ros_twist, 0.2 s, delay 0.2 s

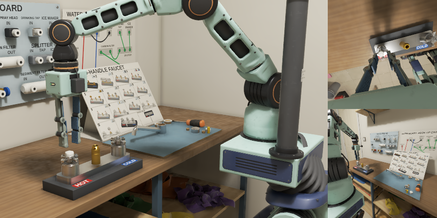R 416 434 150, -1 -1 -100, 1 -100 1, 33. Base. Camera -403 1182 467, 55 -81 -21, -82 -57 1

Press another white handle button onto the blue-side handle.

twist: {linear: {x: -0.008, y: -0.236, z: -0.018}, angular: {x: 0.01, y: -0.01, z: -0.43}}
gripper: {position: 0.036}
cmd_vel: {linear: {x: 0.000, y: 0.000}, angular: {z: 0.00}}
